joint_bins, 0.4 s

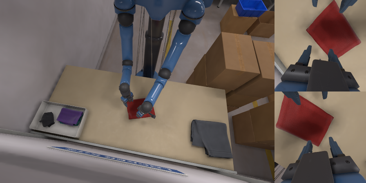R joints -9 18 99 6 -109 -46, 551 -119 124, 14 12 -98, 84 -54 5, 59. L joints -18 41 61 10 -102 -102, 623 -4 124, -5 -17 -98, -84 53 -5, 59. Torso joints 700. Base. Camera 911 16 1186, -41 -7 -91, -18 98 0

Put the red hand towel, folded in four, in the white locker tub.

109 110 142 121 134 196 170 128 133 108 124 128 75 176 128 128 128 128
